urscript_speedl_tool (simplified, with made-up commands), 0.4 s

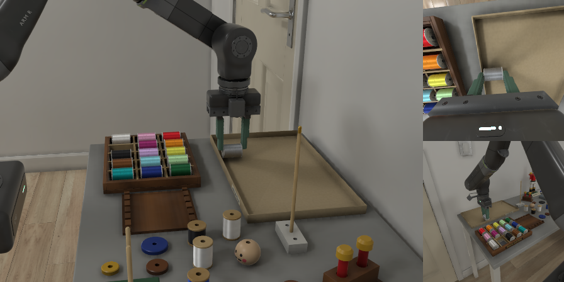R 51 430 1042, 0 100 0, 99 0 17, 42. Base. Camera 471, 0 38 93, 100 -1 0

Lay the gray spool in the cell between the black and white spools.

speedl(in_tool([0.005, -0.028, -0.090, 0.00, 0.00, 0.00]), a=5)
rq_move(164)
set_base([0.000, 0.000, 0.000])
